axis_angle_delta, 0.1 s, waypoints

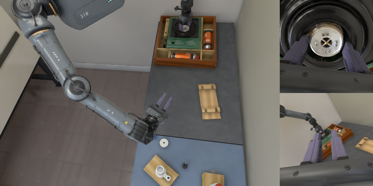R 477 45 391, -38 93 0, 86 35 -38, 22. L -44 650 97, 0 0 -100, -1 100 0, 72. Base. Camera 850 -245 1262, -47 20 -86, 58 80 -13

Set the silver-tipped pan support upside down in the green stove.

right position: 0.0 0.0 0.0; rotation: 0.97 0.22 0.13 0.1
left position: 0.0 0.0 0.0; rotation: -0.21 0.97 -0.09 0.5; gripper: 6.6
base: 0.0 0.0 0.0
